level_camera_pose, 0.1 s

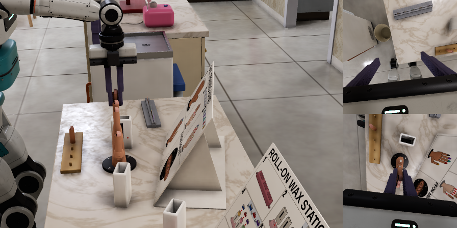R -169 594 1386, 0 100 0, 99 0 13, 16. L -273 526 1820, 0 100 0, 9 0 -100, 128. Base. Camera 802, -1 42 91, 100 1 0
R458649596500600500599500513016 L432631705500600500509500400128 B500500500

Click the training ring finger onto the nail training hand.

R458652596500600500599500513000
